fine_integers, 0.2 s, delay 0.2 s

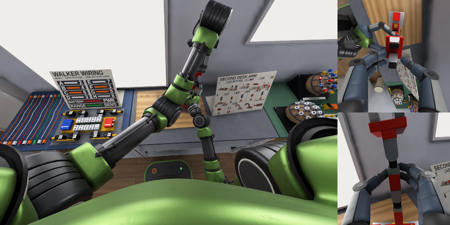R 565 -197 1022, 94 -30 14, -30 -95 0, 15, tips 0 -15 144, 12 17 146, -12 17 146. L 568 -214 1135, -4 -3 -100, 95 -33 -3, 30, tips 0 24 145, 12 -23 147, -12 -23 146. Base. Camera 99 -7 1523, 49 -4 -87, -8 -100 0
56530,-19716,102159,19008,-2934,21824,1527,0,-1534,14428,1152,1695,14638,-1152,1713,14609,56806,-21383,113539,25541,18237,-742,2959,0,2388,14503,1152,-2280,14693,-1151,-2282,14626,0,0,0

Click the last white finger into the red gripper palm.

56494,-19681,102149,19029,-2905,21839,36,0,1372,12826,1152,-953,13386,-1152,-923,13351,56609,-21151,116692,25176,18385,-604,2981,0,2397,14498,1151,-2292,14688,-1151,-2359,14620,1,6,1
